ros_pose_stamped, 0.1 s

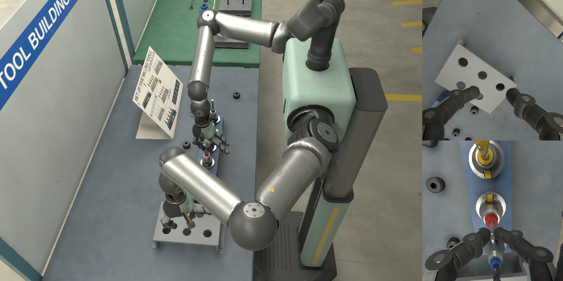R 424 -71 183, -3 1 -100, -100 2 3, 2, tips 0 -11 145, 23 87 141, 0 9 146, -23 91 139. L 452 351 315, 1 0 -100, 85 52 1, 32, tips 0 26 145, 23 -103 129, 0 -24 146, -23 -102 129. Base. Camera 259 891 1346, 9 -65 -75, -99 -9 -5
right_pose: {position: {x: 0.4235, y: -0.0708, z: 0.1830}, orientation: {x: 0.699, y: -0.715, z: -0.016, w: 0.007}}
right_gripper: {position: 0.0016}
right_thumb: {thumb_x: 0.0000, thumb_y: -0.0107, thumb_z: 0.1448}
right_index: {index_x: 0.0230, index_y: 0.0872, index_z: 0.1410}
right_middle: {middle_x: 0.0000, middle_y: 0.0086, middle_z: 0.1463}
right_ring: {ring_x: -0.0230, ring_y: 0.0909, ring_z: 0.1388}
left_pose: {position: {x: 0.4524, y: 0.3508, z: 0.3150}, orientation: {x: 0.489, y: 0.872, z: 0.001, w: 0.004}}
left_gripper: {position: 0.0318}
left_thumb: {thumb_x: 0.0000, thumb_y: 0.0259, thumb_z: 0.1450}
left_index: {index_x: 0.0230, index_y: -0.1029, index_z: 0.1287}
left_middle: {middle_x: 0.0000, middle_y: -0.0236, middle_z: 0.1464}
left_ring: {ring_x: -0.0230, ring_y: -0.1022, ring_z: 0.1294}
base: {forward: 0.0000, left: 0.0000, turn_left: 0.000}

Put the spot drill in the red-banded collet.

right_pose: {position: {x: 0.4231, y: -0.0713, z: 0.1783}, orientation: {x: 0.699, y: -0.714, z: -0.016, w: 0.006}}
right_gripper: {position: 0.0000}
right_thumb: {thumb_x: 0.0000, thumb_y: -0.0054, thumb_z: 0.1431}
right_index: {index_x: 0.0230, index_y: 0.0871, index_z: 0.1410}
right_middle: {middle_x: 0.0000, middle_y: 0.0004, middle_z: 0.1429}
right_ring: {ring_x: -0.0230, ring_y: 0.0909, ring_z: 0.1390}
left_pose: {position: {x: 0.4525, y: 0.3508, z: 0.3150}, orientation: {x: 0.489, y: 0.872, z: 0.001, w: 0.005}}
left_gripper: {position: 0.0323}
left_thumb: {thumb_x: 0.0000, thumb_y: 0.0258, thumb_z: 0.1450}
left_index: {index_x: 0.0230, index_y: -0.1033, index_z: 0.1282}
left_middle: {middle_x: 0.0000, middle_y: -0.0237, middle_z: 0.1464}
base: {forward: 0.0000, left: 0.0002, turn_left: 0.000}
